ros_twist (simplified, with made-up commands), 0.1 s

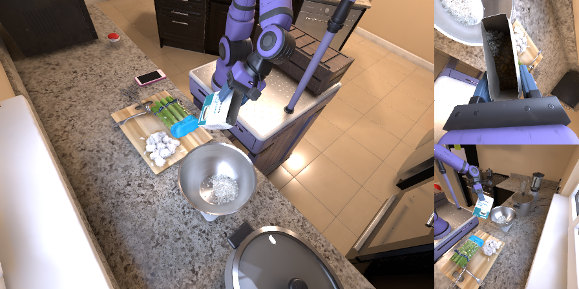R 527 215 321, 46 -20 -86, 70 -51 50, 47. Camera 882 524 750, -42 -39 -82, -77 63 9

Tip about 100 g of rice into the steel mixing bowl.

twist: {linear: {x: -0.032, y: -0.045, z: 0.017}, angular: {x: 0.72, y: -0.02, z: 0.01}}
gripper: {position: 0.040}
